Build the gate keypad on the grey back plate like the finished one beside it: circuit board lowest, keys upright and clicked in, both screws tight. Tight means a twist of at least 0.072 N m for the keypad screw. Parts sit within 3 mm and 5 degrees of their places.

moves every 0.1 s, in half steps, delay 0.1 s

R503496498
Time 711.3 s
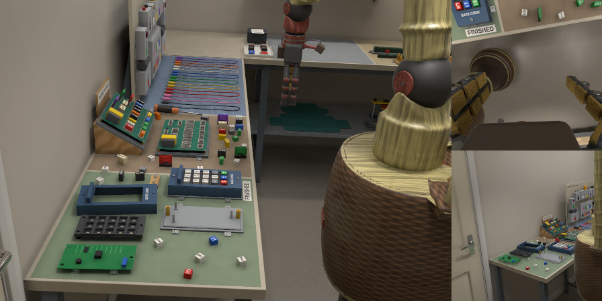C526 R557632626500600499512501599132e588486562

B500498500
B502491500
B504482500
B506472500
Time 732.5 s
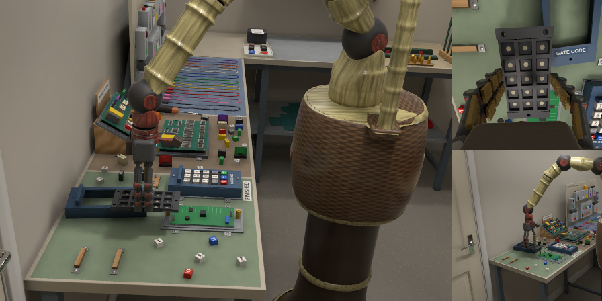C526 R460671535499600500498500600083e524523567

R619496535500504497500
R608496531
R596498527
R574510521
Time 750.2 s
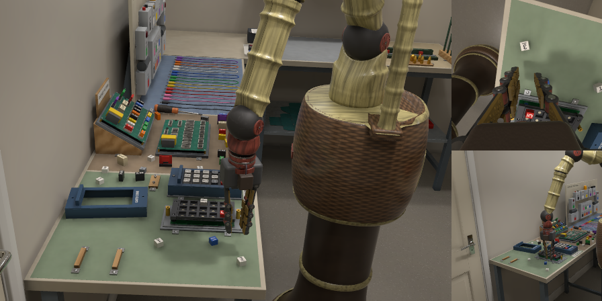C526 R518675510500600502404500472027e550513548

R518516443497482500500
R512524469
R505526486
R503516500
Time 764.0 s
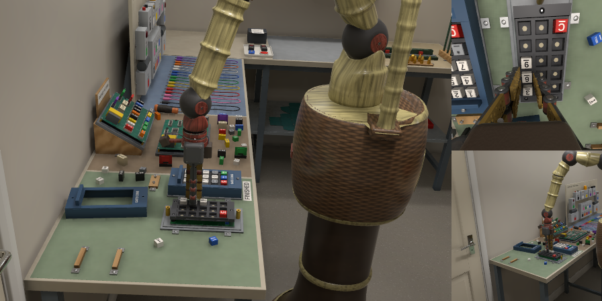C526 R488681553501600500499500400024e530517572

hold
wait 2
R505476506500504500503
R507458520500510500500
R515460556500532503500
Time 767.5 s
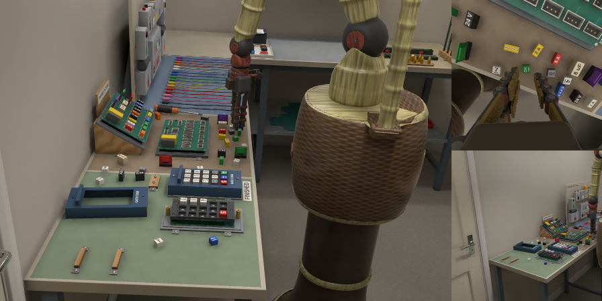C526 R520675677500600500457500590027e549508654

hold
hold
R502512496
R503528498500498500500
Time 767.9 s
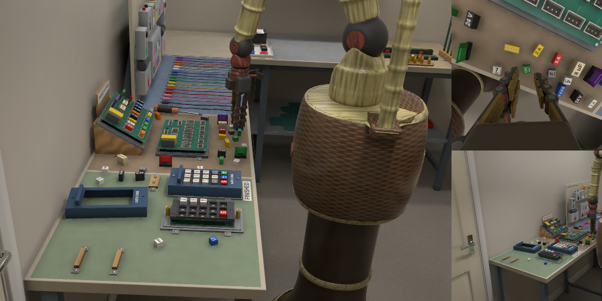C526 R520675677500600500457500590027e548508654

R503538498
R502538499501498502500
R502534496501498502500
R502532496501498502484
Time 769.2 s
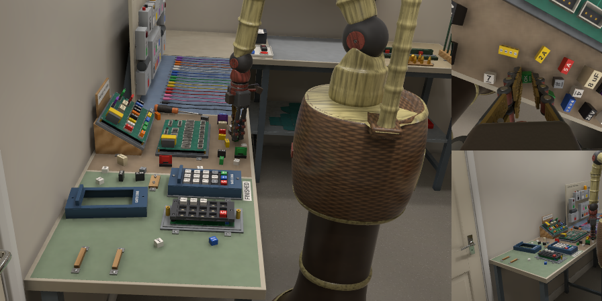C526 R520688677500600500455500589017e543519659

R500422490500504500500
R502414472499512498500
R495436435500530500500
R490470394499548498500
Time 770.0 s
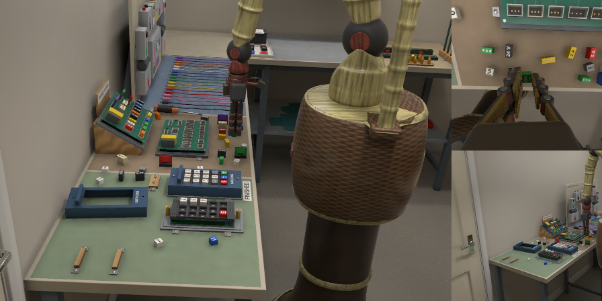C526 R517673649500600501499499600017e545503638

R491498364496564501500
R489498365496564501500
R488498363497564500500
R488498363497564500500
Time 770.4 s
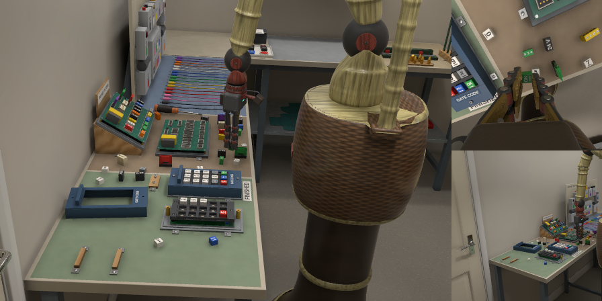C526 R515672623501600501542499591017e542502620

R488498363497562502500
R489498365497564502500
R490498367496564501500
R489498368496564501500
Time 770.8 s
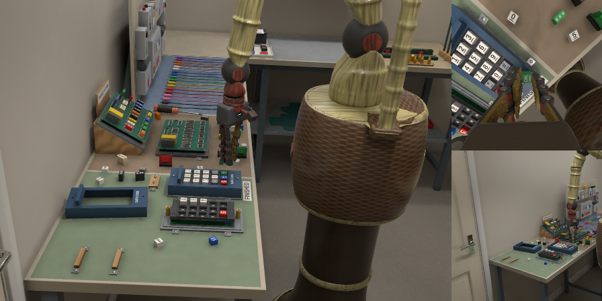C526 R513672596500600501576499565017e540502601

R489498368496562501500
R488498371497562500500
R490498379497558500500
R492498393496552501500
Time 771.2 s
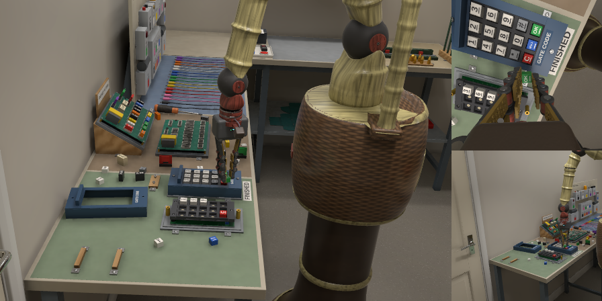C526 R511672570500600501596500528017e541504584

R494502413496542501500
R495508432497534500500
R497518458497520500500
R499522481498510501500
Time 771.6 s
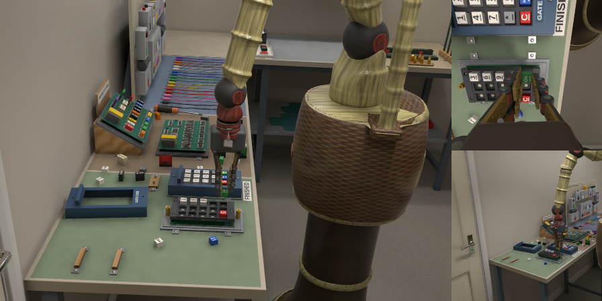C526 R509674554500600500600500501017e542506573

R500516497
hold
hold
hold
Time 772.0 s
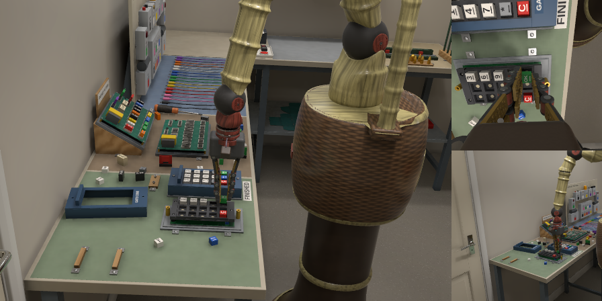C526 R509677552500600500600500498017e540509570

hold
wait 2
R502496503
hold
hold
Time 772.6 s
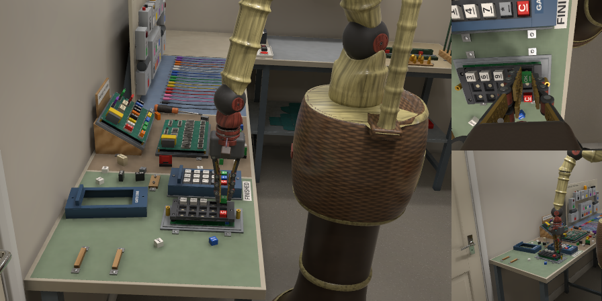C526 R509677552500600500600500498017e540509570

R502498503
hold
hold
R501504502
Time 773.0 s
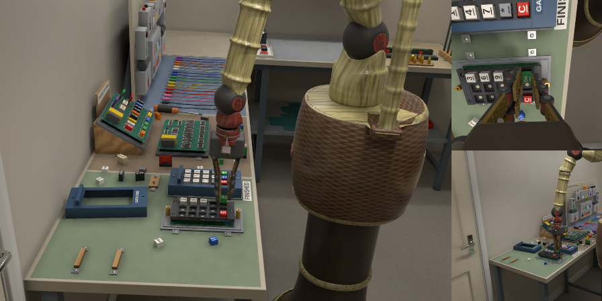C526 R509677553500600500600500498017e540509570

R503510500500500500510
R503514500500500500507
R501512502
R501506502
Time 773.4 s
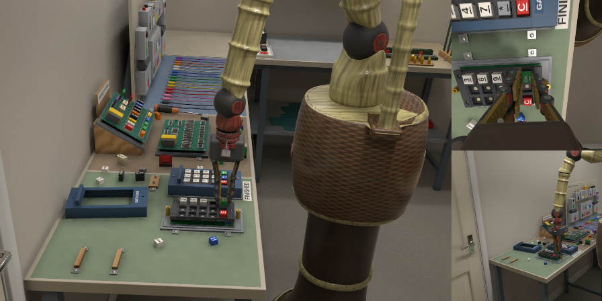C526 R509680552500600500600500498018e539511570

hold
hold
hold
hold
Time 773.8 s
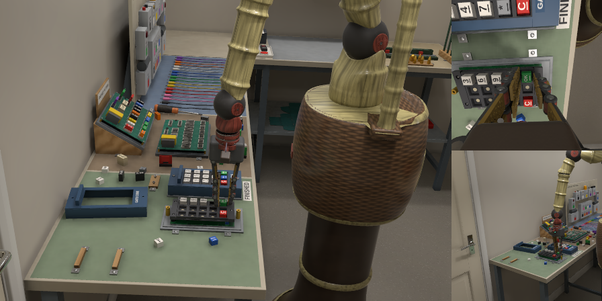C526 R509680552500600500600500498024e539512569

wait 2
R503476508500502500504
R504460522500506500500
R505460558500516500500
R510480596499528498500
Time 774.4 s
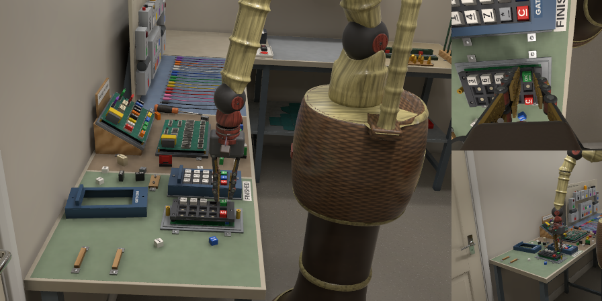C526 R509676555500600500600500496024e540509571

R508494625499536498500
R508498635500540500500
R509500636503542500500
R511498635503542500500
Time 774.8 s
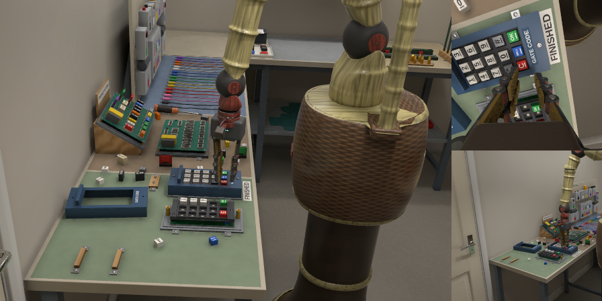C526 R510675579500600499596499471028e539505586

R512498637503542500500
R513498638502542499500
R512498639502542499500
R509496639503542500500
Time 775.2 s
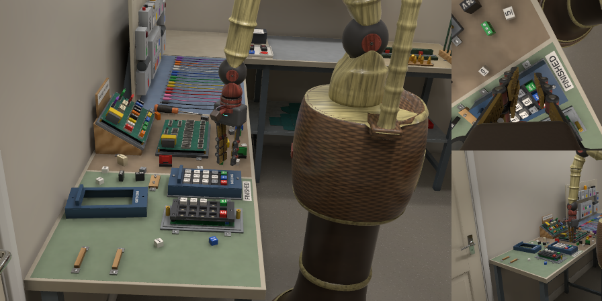C526 R512675605501600499584499445028e537504604

R510498638503542500500
R510498638503542500500
R510498638503542500500
R510496638503540500500
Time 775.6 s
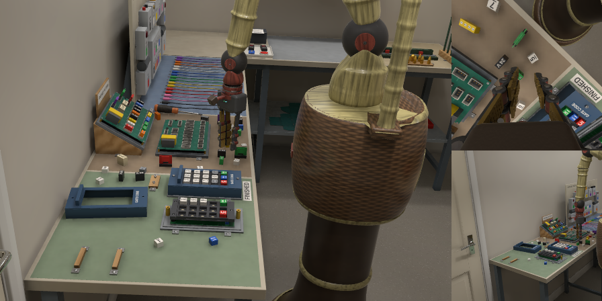C526 R513675632500600499564499423028e539505624

R513498638502540499500
R512498639502542499500
R510498638503542500500
R509498636504542499500
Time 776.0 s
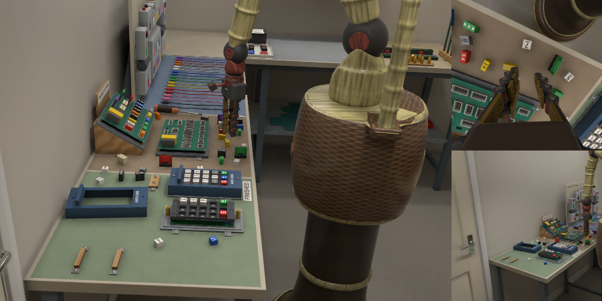C526 R514675660500600498540498408028e543506642

R509498636504540499500
R510498633503540498500
R510498623502538499500
R508498610503534500500
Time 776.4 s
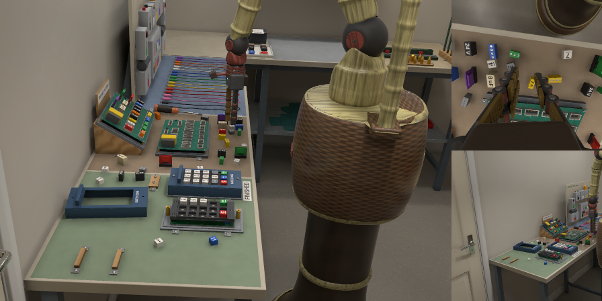C526 R516675686500600498513498401028e548510657

R506506587503528500500
R506516563504520499500
R503524535503512498500
R501526514
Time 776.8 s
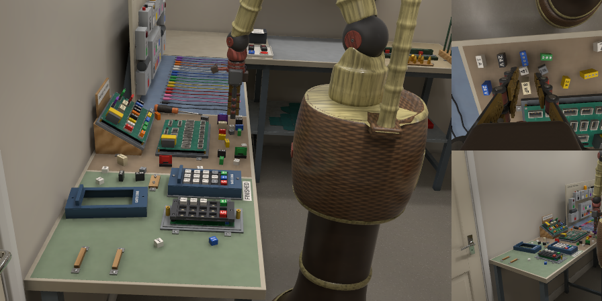C526 R517677702500600499496499400028e550514667

R501516502
hold
R502496496501500502500
hold
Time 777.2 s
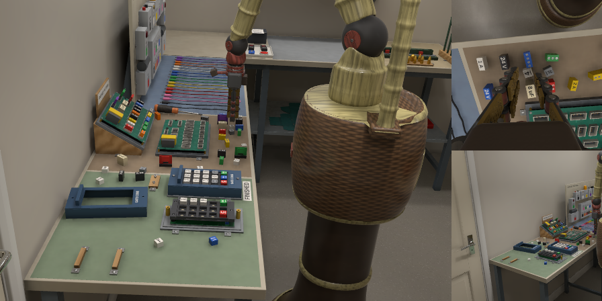C526 R517681704500600499494499400028e549518669

hold
hold
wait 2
R502496496
hold
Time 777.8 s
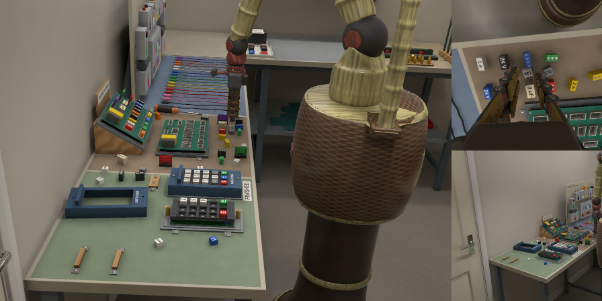C526 R517681703500600500494500400028e549518669

hold
hold
R500510497500486500500
R499522496500474500500
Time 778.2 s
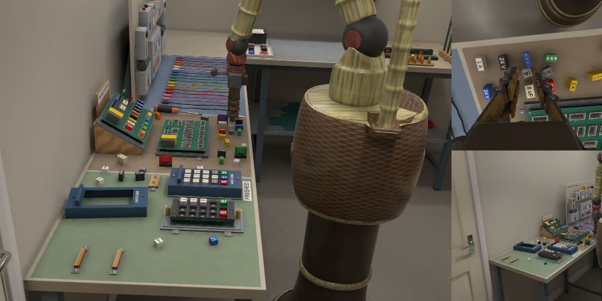C526 R517681703500600500494500400028e549518669

R499530496500476500500
R499526498501486502483
R500520497
R503514498
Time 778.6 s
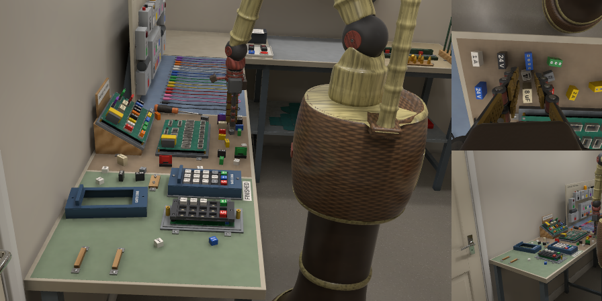C526 R516686703500600499509499400028e547522671

R502506499
hold
hold
hold
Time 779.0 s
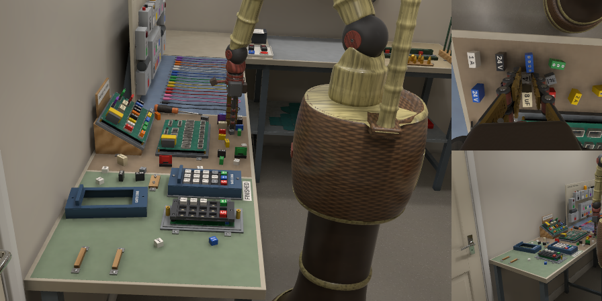C526 R516689703499600500509500400018e546524671

hold
hold
R504474495500500500490
R503448493
R499420486500498500500
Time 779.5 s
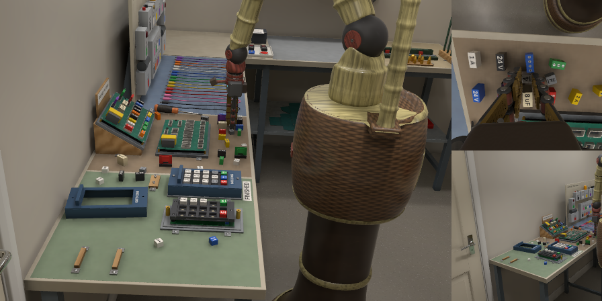C526 R516688703500600500509500400017e546523671

R498412470500494500500
R488436435500484500500
R480470396499476498500
R475496370499470498500
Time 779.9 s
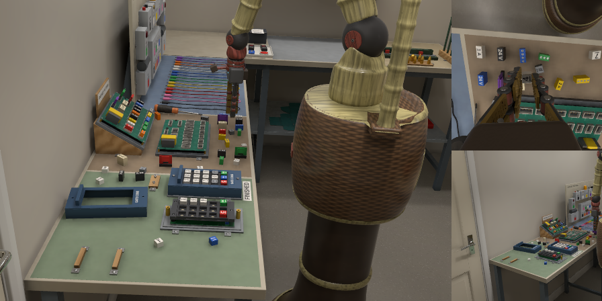C526 R515673697499600500514500401017e550511663

R473498367500468500500
R476498364498468501500
R477496366498470501500
R479496365497470500500
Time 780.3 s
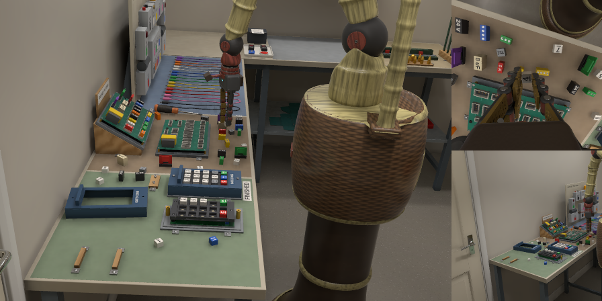C526 R510673671500600501534501406017e544507648

R478498363497468500500
R474498364498468501500
R476498364498468501500
R476498364498470501500
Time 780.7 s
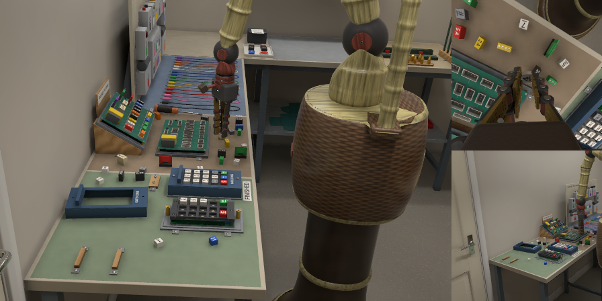C526 R506673645501600501553501415017e539505632

R476498364496470501500
R476498364496470501500
R476498367497468500500
R476498367498468501500
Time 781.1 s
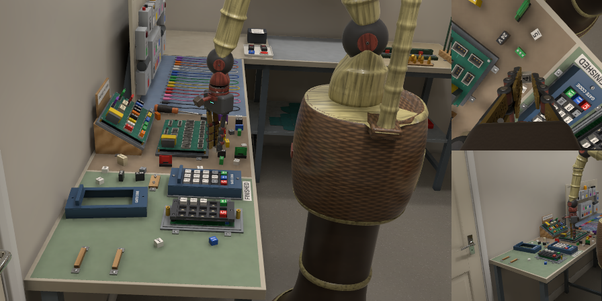C526 R502673618500600501570500428017e536505614

R476498367498468501500
R476496367496470501500
R477496366497470500500
R476498367497470500500
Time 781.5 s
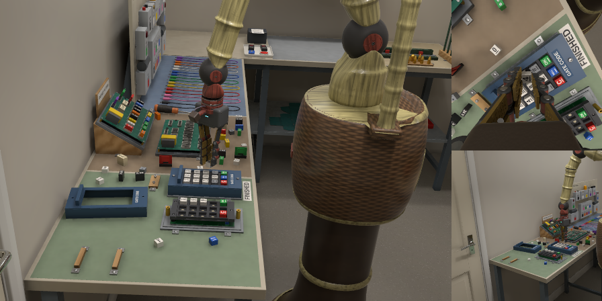C526 R497673592500600502583501445017e535506597

R476498367497468500500
R476498367496468501500
R477496369496470501500
R480496379498472501500
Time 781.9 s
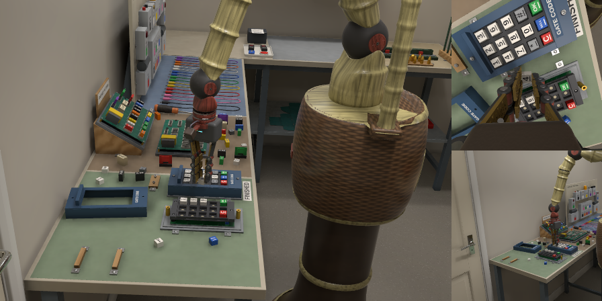C526 R493673565501600502593500464017e535509581

R482498392498476501500
R484502413497480500500
R488506432497484500500
R494516460497490500500
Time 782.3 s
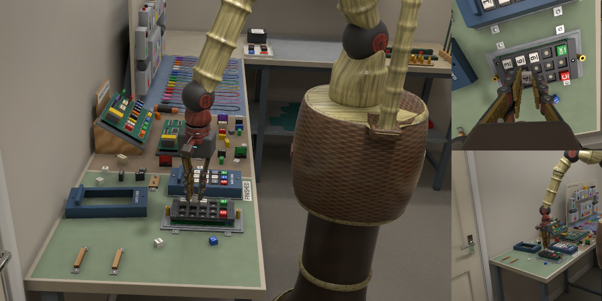C526 R489673543500600502598500480017e535513568

R497522482
hold
R501504502
hold
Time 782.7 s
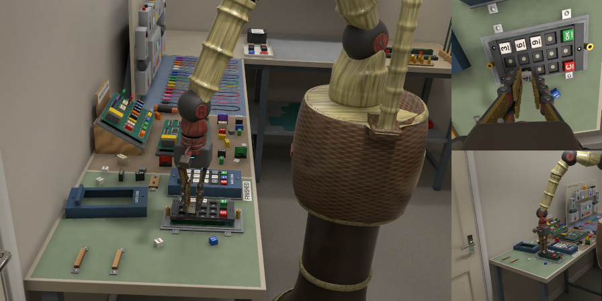C526 R488677538501600501599499485017e533517565

hold
hold
hold
R504496505
hold
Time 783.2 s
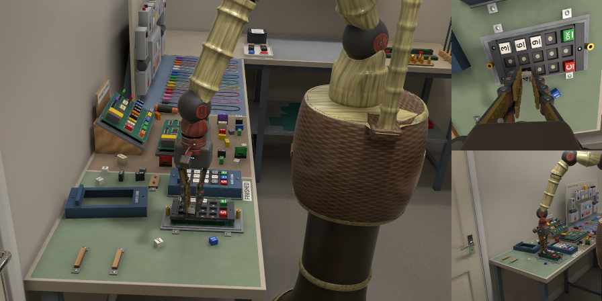C526 R488677538501600500599500485017e533517565

hold
hold
R502504503500484500500
R502512503498470501510
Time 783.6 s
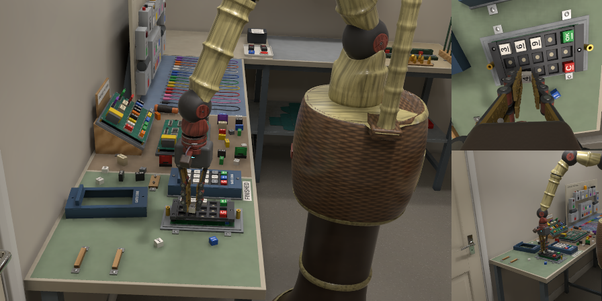C526 R488677538501600500599500485017e533517565

R502516503498474501507
R501512502
R501506502
hold
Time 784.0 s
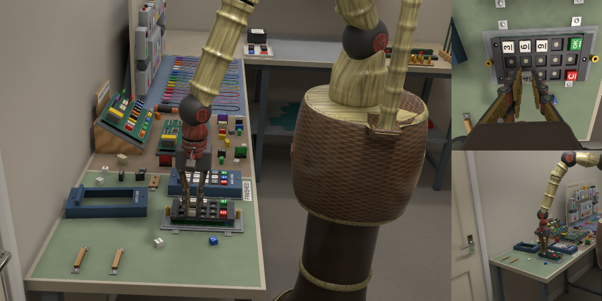C526 R488680538500600500600500499017e532519565

hold
hold
hold
hold
R504476505500498500503
